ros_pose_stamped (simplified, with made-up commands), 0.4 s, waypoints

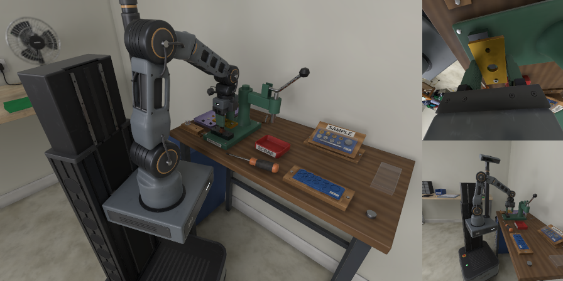R 189 322 928, -1 0 -100, 42 91 -1, 48. Base. Camera 400 -472 1345, -27 80 -53, 95 32 -1
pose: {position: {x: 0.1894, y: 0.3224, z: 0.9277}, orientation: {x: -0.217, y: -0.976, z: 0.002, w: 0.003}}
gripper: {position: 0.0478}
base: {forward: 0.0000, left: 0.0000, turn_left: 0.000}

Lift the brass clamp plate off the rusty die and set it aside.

pose: {position: {x: 0.2088, y: 0.3646, z: 0.8990}, orientation: {x: -0.217, y: -0.976, z: 0.001, w: 0.003}}
gripper: {position: 0.0379}
